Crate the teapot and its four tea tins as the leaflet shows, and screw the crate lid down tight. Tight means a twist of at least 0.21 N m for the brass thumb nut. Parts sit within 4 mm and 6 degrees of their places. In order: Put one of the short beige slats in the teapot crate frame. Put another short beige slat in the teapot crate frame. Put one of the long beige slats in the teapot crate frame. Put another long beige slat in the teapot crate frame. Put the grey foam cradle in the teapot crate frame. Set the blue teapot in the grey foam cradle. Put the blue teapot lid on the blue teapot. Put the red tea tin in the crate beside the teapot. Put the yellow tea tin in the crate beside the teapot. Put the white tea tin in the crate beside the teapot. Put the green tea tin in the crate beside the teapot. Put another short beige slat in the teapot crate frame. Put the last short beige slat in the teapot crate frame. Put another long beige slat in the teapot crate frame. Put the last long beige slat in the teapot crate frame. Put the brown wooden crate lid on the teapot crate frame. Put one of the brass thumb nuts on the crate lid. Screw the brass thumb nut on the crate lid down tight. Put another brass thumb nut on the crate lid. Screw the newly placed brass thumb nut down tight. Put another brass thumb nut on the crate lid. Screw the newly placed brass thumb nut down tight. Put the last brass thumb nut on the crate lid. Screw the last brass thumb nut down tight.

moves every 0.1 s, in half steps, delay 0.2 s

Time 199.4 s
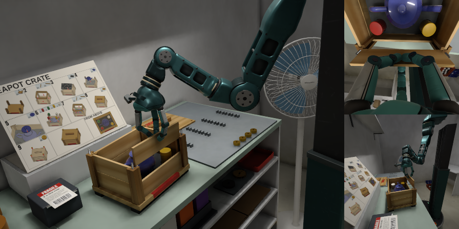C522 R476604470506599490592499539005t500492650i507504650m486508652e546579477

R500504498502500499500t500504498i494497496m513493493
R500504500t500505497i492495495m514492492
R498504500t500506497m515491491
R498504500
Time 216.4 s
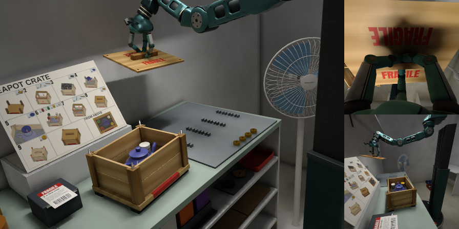C522 R461554578490599510595507530013t500492645i508504647m476514653e524526532

R468548382495496495500
R471556385495498495500
R480562382495498495500
R486562384497496495500
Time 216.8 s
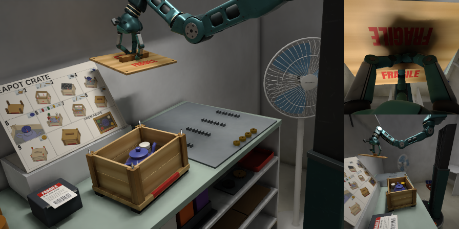C522 R453558554492599508594505533013t500492645i508504647m476514653e519538519

R492562383495496495500
R497562382495496497500
R501560381495496497500
R507562382495496495500
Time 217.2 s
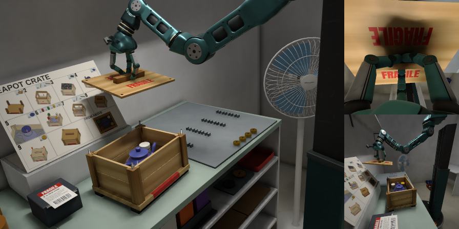C522 R450572529496600505594502535013t500492645i508504647m476514653e520552505

R511562383
R517562385495498495500
R522560386495496495500
R526558395495496495500
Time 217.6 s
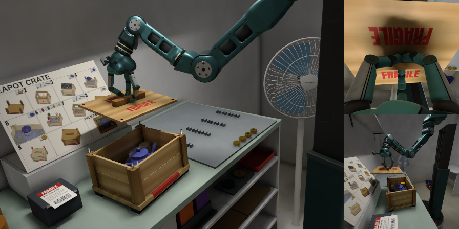C522 R452586504498600502593501537013t500493645i508504647m476514653e525563490

R522554425
R513544460
R505524487
hold
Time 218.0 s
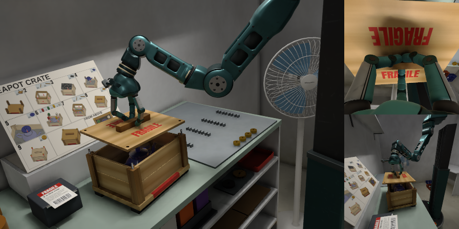C522 R457599485501600500592499538013t500493645i508504647m476514653e531570482

R500498500
R502498500
hold
hold
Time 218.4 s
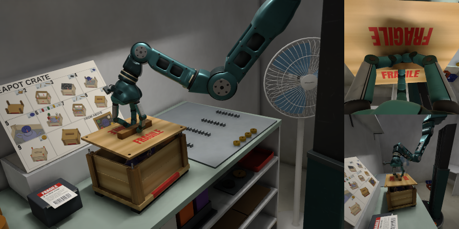C522 R456600484501600499592499538013t500493645i508504647m476514653e532570482

hold
hold
hold
R498510500502496490500
R494524501504492482500
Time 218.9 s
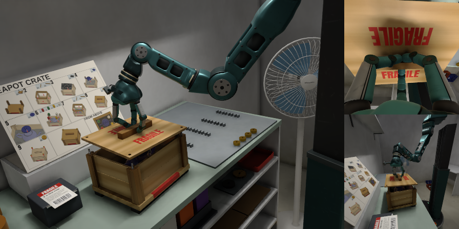C522 R457600484501600499592499538013t500493645i508504647m476514653e532570482

R492522498503494486500
R496512499
hold
R506500501
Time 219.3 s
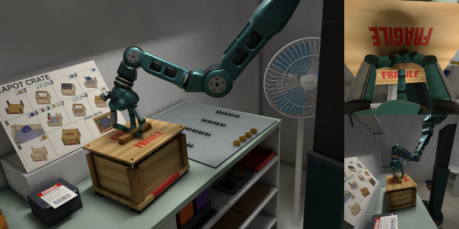C522 R456605484510600502590490541013t500493645i508504647m476514653e528567482

hold
R501498502
R498498501
R496500501
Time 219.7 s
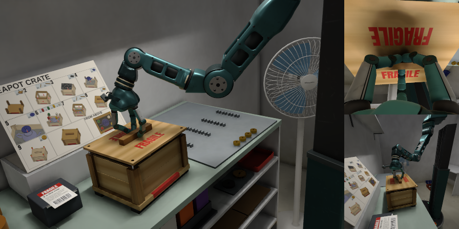C522 R456605484509600502591491541013t500493645i508504647m476514653e528568482

R498502500
R502504499
hold
hold
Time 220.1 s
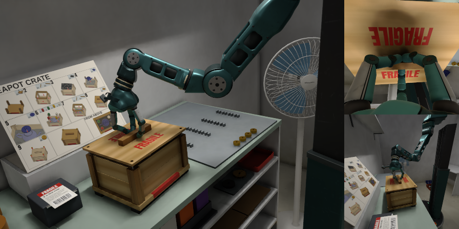C522 R456606484510600502591491541013t500493645i508504647m476514653e528568482

R500498500
hold
hold
hold
R502506500500500498500
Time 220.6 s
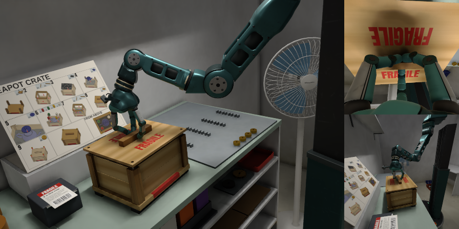C522 R456606484509600502591491541013t500493645i508504647m476514653e529568482

R502512500
R500516498
R500516498502500500500
hold
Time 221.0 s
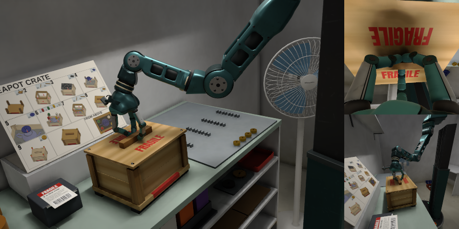C522 R456609484510599502590490541013t500493645i508504647m476514653e529568481

R502502500
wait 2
R502502500t500507496i483490487m535480477
Rt500496501i496498496m523487488
Rt500483506i512507504m506497497
Rt500479507i518510506m499500499
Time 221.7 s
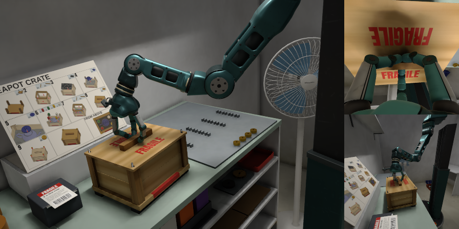C522 R456610484510599503591490541013t500492645i508504647m475514653e529568481

Rt500480507i520511507
Rt500484504i514508504m498501500
Rt500486504i504502501
Rt500487503
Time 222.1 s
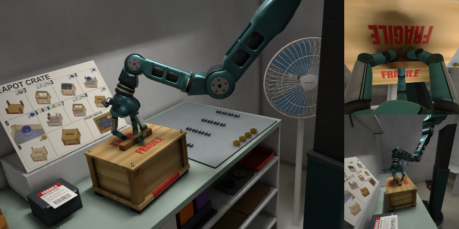C522 R456609484510599503591490541038t500476651i525514653m475514652e529568481

Ri498499499
Rt500490503i498499499
Rt500499501i495497498m503498499
Rt500507498i490494496m509495496
Rt500512496i484491494m515491494
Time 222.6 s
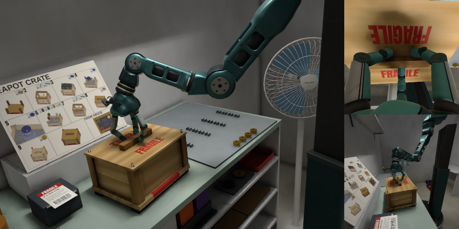C522 R456609485509600503591491541043t500470652i526515652m474515652e529569481

R498496500i488493495
R498472501t500505499i495497498m510494497
R507450516500506500500t500500501i499500500m506496498
R525440545502514500500t500497502i502501502m504497499
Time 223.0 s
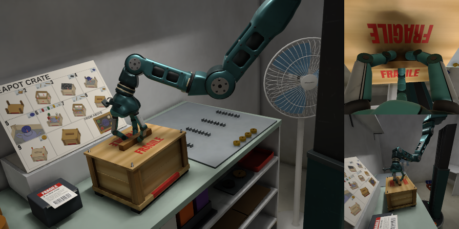C522 R456609484510599503590490541026t500479649i515509649m478512651e529568481

R548454575501524502500t500496502i504502502m503498499
R568482596501532502500t500493502i509505503m496503501
R581508601501536502500t500494501i509505502m493504502
R587520596503536503500t500495501
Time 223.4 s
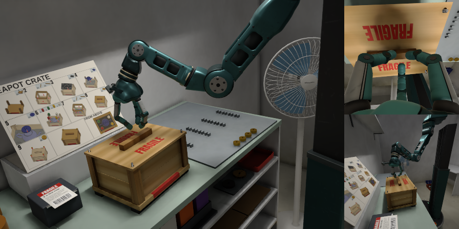C522 R463599495509600502595491530027t500476651i517510650m481511650e534571486

R592528589503536503500i503502501
R596534580502538500500
R600540573502538500500
R602548565503538503500
